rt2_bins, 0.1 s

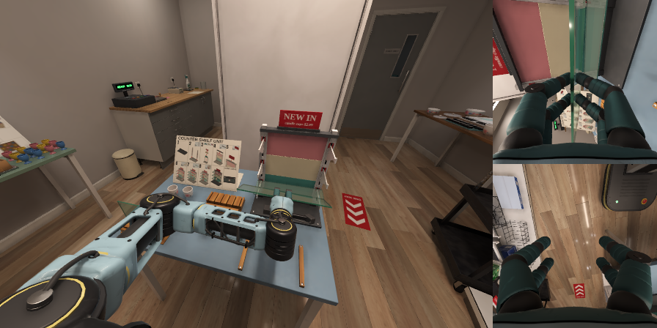R 201 -501 984, 0 0 -100, 0 100 0, 68, tips 19 -42 131, 19 42 131, -19 42 131, -19 -42 131. L 562 133 998, 91 24 -33, -32 -5 -94, 0, tips 19 7 130, 19 -8 130, -19 -8 131, -19 7 130. Base. Head 28 32. Camera 132 41 1400, 75 40 -53, 47 -88 0

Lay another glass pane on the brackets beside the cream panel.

0 128 128 128 128 128 128 99 128 128 128 128 128 128 128 128 128 128 128 128 131 124 129 131 114 128 255 128 128 128 128 128 128 128 128 128 128 128 128 128 128 128 128 128
